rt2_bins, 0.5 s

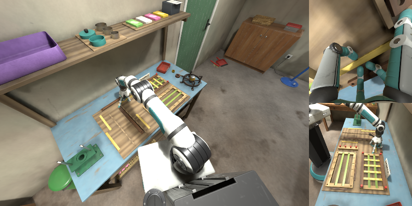R 728 256 13, 1 1 -100, 89 45 1, 28, tips 0 -23 132, 111 -36 131, 13 16 132, -13 18 133, -110 -36 132. Base. Camera 13 169 881, 56 -16 -81, -27 -96 0

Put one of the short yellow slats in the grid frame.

0 128 128 128 128 128 128 237 128 135 127 128 128 128 125 123 128 131 123 128 128 128 128 128 128 128
